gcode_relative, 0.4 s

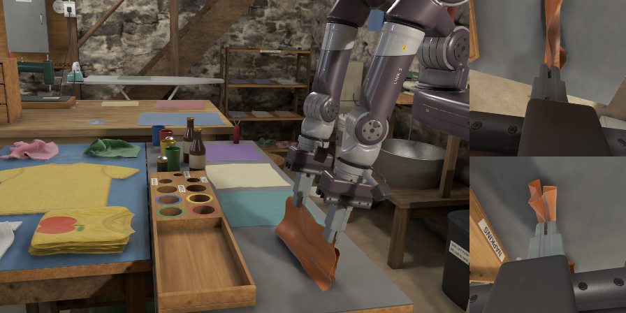R 462 -84 106, 18 5 -98, -98 0 -18, 2. L 461 95 107, 18 -5 -98, -98 1 -18, 2. Base. Camera 822 812 486, -21 -94 -28, -98 21 3

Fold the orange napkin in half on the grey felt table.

T1 G91 G1 X-24.9 Y-0.4 Z-21.2 A1.7 B-6.8 C0.4 S1.2
T2 G91 G1 X-25.4 Y0.0 Z-21.3 A-1.9 B-6.7 C-0.4 S0.2
